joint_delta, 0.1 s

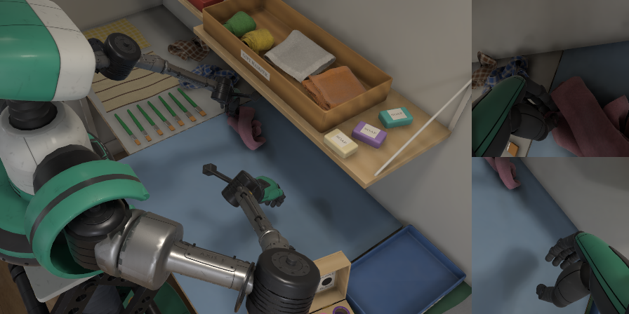R joints 87 56 -116 123 30 -50 75, 417 -124 130, 0 0 -100, 95 32 0, 40, tips 15 19 124, 21 74 125, 4 74 125, -12 75 121, -27 77 109. L joints 72 25 -111 45 51 -49 95, 630 306 15, 1 1 -100, -73 -69 -1, 3, tips 16 -42 122, 21 -59 124, 4 -61 124, -12 -60 122, -28 -62 109. Torso joints 349. Base. Camera -26 -653 1092, 38 55 -75, 83 -56 1

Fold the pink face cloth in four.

R500499500499501500500501t500499500i500500500m500500500r500501500l500500500 L497497501494503503497497t501491497i500506498m500505499r500504500l500504500 B500500500
